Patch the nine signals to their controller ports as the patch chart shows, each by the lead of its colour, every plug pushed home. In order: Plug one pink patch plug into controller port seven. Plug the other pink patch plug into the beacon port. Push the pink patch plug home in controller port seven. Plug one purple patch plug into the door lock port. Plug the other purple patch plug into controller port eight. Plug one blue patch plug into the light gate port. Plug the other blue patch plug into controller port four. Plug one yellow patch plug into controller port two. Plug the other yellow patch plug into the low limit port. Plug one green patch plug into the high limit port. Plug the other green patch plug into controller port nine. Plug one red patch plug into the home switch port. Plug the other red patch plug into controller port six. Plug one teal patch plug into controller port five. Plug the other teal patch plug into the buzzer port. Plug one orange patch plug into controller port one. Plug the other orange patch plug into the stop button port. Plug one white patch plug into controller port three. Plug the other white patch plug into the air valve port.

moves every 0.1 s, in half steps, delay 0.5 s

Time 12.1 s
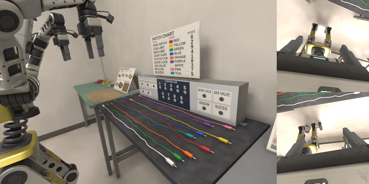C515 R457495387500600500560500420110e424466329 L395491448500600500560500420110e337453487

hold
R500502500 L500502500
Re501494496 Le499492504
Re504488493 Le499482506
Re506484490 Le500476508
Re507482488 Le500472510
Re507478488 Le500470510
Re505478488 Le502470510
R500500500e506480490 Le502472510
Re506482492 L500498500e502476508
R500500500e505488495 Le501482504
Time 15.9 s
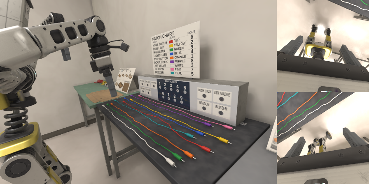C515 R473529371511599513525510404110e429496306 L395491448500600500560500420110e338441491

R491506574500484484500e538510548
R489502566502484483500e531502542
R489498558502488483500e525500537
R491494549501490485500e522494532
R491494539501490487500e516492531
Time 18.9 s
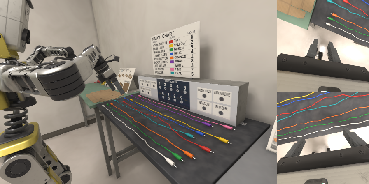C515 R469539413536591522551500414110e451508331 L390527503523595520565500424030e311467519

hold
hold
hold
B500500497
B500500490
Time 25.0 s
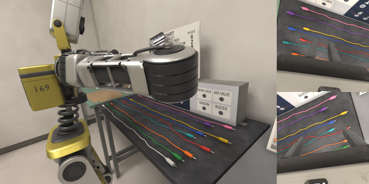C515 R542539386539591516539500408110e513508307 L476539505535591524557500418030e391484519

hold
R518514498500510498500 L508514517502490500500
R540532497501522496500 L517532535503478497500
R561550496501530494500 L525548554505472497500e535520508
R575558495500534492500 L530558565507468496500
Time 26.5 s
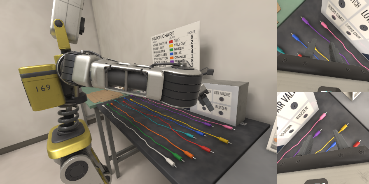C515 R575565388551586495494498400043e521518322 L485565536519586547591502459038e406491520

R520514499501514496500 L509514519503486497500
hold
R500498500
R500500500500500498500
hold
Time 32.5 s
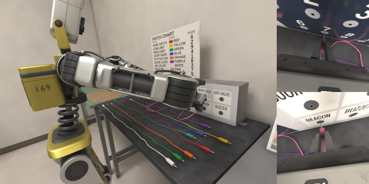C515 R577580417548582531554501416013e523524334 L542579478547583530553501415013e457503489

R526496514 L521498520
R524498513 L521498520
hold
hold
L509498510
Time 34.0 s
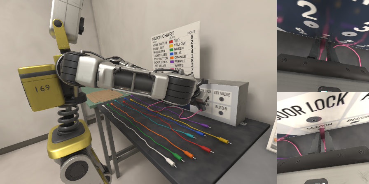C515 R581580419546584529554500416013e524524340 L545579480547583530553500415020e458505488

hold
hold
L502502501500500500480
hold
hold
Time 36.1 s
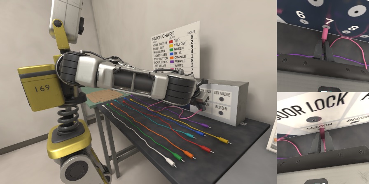C515 R581580419546584529554500416013e524524340 L539582476549582530552500415007e457504490

hold
hold
R507498503 L511502510
R496500499 L500504500
R493500497 L500504498
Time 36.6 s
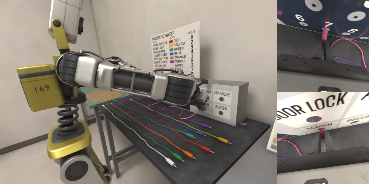C515 R581580419546584529554500416013e524524340 L540582477548583528552500414007e457505490

hold
hold
R496500499500500502510 L500504500500500500515
hold
L500502498
R500500498
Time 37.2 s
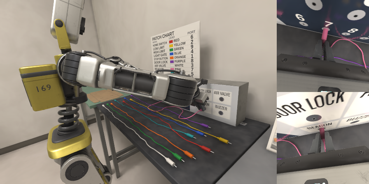C515 R581580419548582530554500416013e524524338 L540582477549582530552500415007e457504490

L498496499500498500500
R497496497500510498500 L486480501500488500500
R496490493500524498500 L471464507500478500500
R493484489500532500500 L451458528500468500500
R493482487500538500500 L436462552500462500500
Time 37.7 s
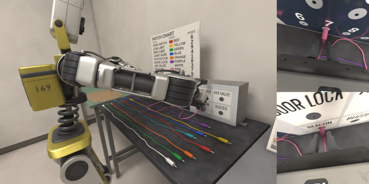C515 R580580419548582531553501415023e524524337 L540582476549582530552500415022e457504490

R492482483500540500500 L429472574500460500500
R491482478500540500500 L430484587500460500500
R490486476500538500500 L432492594500460502500
R490490474498538500500 L434498596500460502500e459488534
R491494471498540500500 L437502597500460500500
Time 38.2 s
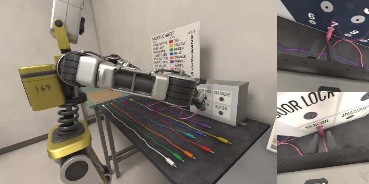C515 R579578417552582523541500409023e524524338 L534576479544582537564500423022e455500493

R493496469500540500500 L438504595500460500500
R492500467500538500500 L438506595500460500500
R490502467500538500500 L438506595500460502500
R493506469498540500500 L436506595500460502500
R493508471498540500500 L438504593500462500500
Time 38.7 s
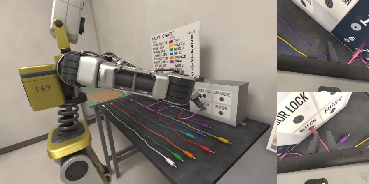C515 R577574411557582503505500400023e525524341 L516572501528582550588500452022e443495504

R493510471500540500500 L438506593500460500500
R493514471500538500500 L438506593500460500500
R494518475500538500500e502498518 L438510593500460500500
R493520481500538500500e501500522 L439514591500462500500
R494520485500540500500e501502529 L444520583500462500500
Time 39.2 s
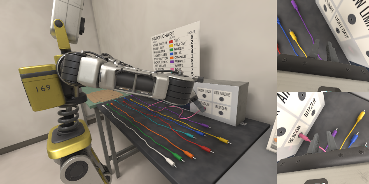C515 R575574404555582484472500404023e525525344 L501573525509582557599500484022e433496511

R495524487498538500500e501496531 L452526573502462500500
R498518490500534500500e503494530 L465530550502466500500
R499512496500528500500 L478528528500472500500
R500506498500516500500 L490518511500484500500
hold
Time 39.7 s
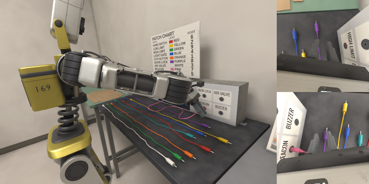C515 R573577396545582466439500420023e525526348 L484575550488582556598500521022e425499515

L500500500
hold
hold
hold
L498498500
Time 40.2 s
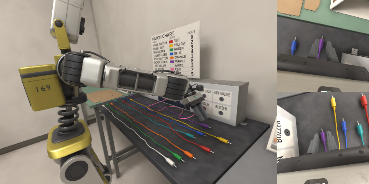C515 R572582394532582453418500443023e525526355 L474582564472582549587500550022e428506514

L498496500
hold
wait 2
R503514503500502500500 L500516500
R505530505 L500530500
R505536505500502500500 L500536500
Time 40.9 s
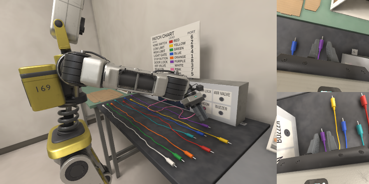C515 R572582394532582453418500443023e525526355 L474582565472582550587500550022e428506514

R502532501 L500532500
R500524500 L500524500500498500500
R500516500 L500518500
R500508500 L502508500500500500500
hold
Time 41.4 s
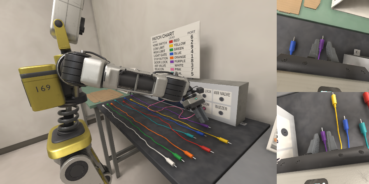C515 R573586395532582452417500444023e524527357 L474586565472582550587500550022e429508514

L500500500
R500500500500500500477 L498500500500500500478
hold
hold
hold
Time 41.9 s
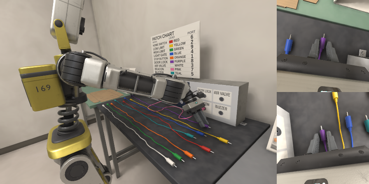C515 R573591395532582452417500445023e523529358 L474591564471582550586500550022e431512512

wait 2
R500494502500490500500 L503478497500510500500
R502486501500480500500 L509454494500520500500
R502476501500474500500 L520434479500528500500
R503472503500470500500 L530430462500532500500
R503470505500466500500 L546438442500532500500e488448503
R503470505500466500500 L554454425500532500500
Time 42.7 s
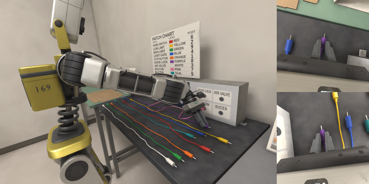C515 R573591395532582452417500445013e523529358 L473591564471582550586500550013e431512512

R501468506500468500500 L562470415500532502500
R502468508500468500500 L564484413500532502500
R502468508500468500500 L566494412500534500500
R500470508500468500500 L563500411498534500500
R498468511500468500500 L565502409498532500500
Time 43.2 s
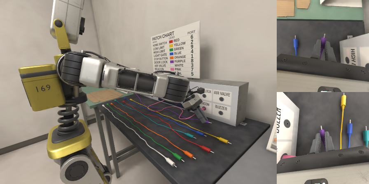C515 R574585396543582462433500426013e525526350 L480575557485582555596499527013e424499516

R499468513500468500500 L565504409500532500500
R499470513500468500500 L565504411500534498500
R497470515500468500500 L565502411500534498500e545494467
R494472518500468500500 L565502409500534500500e545498465
R494474520500466500500 L565502409500534500500e547506462
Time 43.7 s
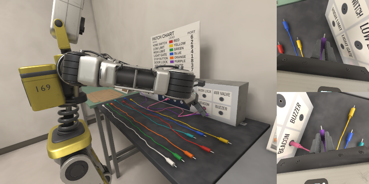C515 R574576398552582476459500409013e525521342 L497571533502582558600500496013e432495512

R493476524500466500500 L563504409498532500500e544508461
R492478529500468502500 L563504409500532500500e543508457
R493480530500468502500 L565504409500534500500e541510455
R495484532500468500500 L565506409500534500500e540510451
R502488533500468500500 L565508411500534498500
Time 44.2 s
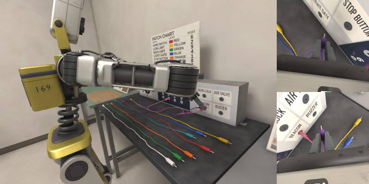C515 R573569401557582491485500401013e525517335 L513572511518582555595500469013e444495504

R508492533500468500500 L566512412500534498500
R513496530502466500500 L565520421500534500500
R516500525502468500500 L560526432500532500500
R514502517500472500500 L547530454500528498500
R509502512500476500500 L532528478500524498500
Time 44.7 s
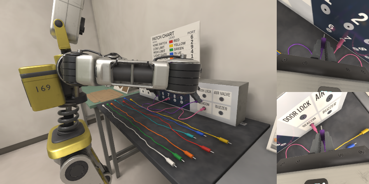C515 R571562409556582511519500402013e525514333 L532573484535582546579501439013e456498491

R505500505500486500500 L515518494500514500500
hold
L500500500
hold
hold
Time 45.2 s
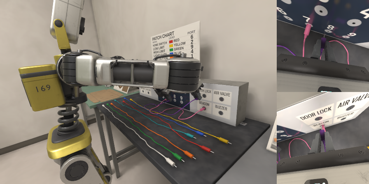C515 R575562416551582527547500412013e525513333 L548579464547582533557500418013e464505478

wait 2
R509498502 L497498505
R517498504 L496496509
R518498508 L503496512
R516500506 L511498510
R514500507 L514500507
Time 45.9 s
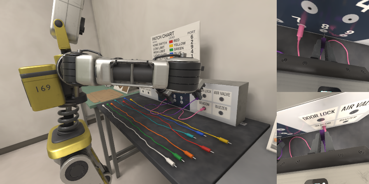C515 R575562417549582530552500415013e525513332 L550581463549582530552500415013e464507477

R513500509 L514500507
R519500510 L515500513500500498500
R526500512 L521500520
R526500512 L522500522
R528500512 L524500523
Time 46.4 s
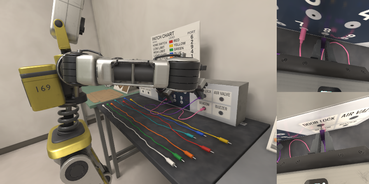C515 R579562418549582530552500415013e526513335 L550580466549582530552500415013e464507478

L522500522
R520498508503500495500
hold
hold
R509500502 L506500509
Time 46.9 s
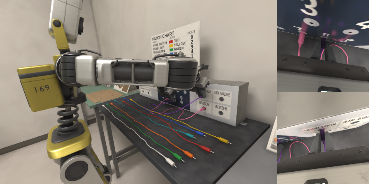C515 R582561420547583529552500415013e526513338 L553580467549582529552500414013e464509476

R498502499 L498502499
R495502497 L497502497
hold
hold
R496500499498500500510 L498500499500500500510
hold
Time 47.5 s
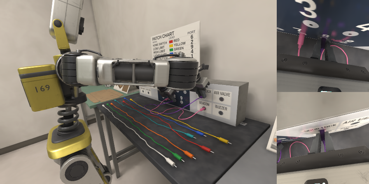C515 R582561420548583530552500415013e526513338 L553580467549582530552500415013e464509476

hold
R500500498
R500500498 L498498499
R497494495500510500500 L483490490
R491484490500520500500 L465476484500498500500
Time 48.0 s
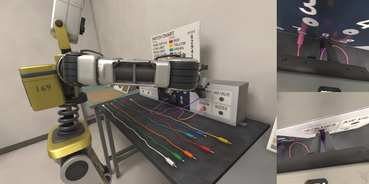C515 R582562420549582530552500415015e526513337 L553580467549581530552500415023e464508476

R485478481500526500500 L452462499500490502500
R483480471500532500500 L446454523500480502500
R479484464500534500500 L435466548500470500500
R478490460500534500500 L426484569500464500500
R479496456500534500500 L422498580498462500500
